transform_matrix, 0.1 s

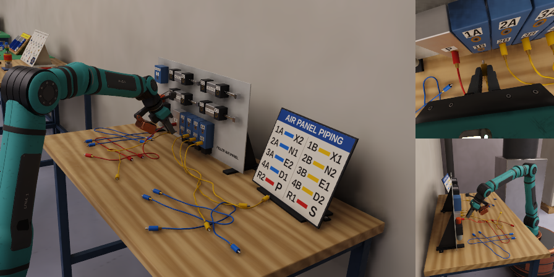R 700 507 87, 53 12 -84, 22 -98 0, 13. Base. Camera 193 -1059 617, 38 87 -32, 92 -38 5
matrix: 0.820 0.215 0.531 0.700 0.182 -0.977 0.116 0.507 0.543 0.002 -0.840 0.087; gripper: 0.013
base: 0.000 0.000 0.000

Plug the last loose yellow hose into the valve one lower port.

matrix: 0.820 0.215 0.530 0.708 0.181 -0.977 0.116 0.510 0.543 0.001 -0.840 0.071; gripper: 0.000
